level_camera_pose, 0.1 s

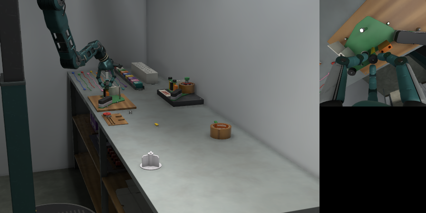R -310 628 2682, 0 100 0, -76 0 -65, 28, tips 0 -22 152, 19 11 153, -19 11 152. Base. Camera 1526, 0 27 96, 100 0 0
R423657920500600500424500435028t500500500i500500500m500500500 B500500500

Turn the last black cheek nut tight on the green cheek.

R423657920500600501425500434028i499500500
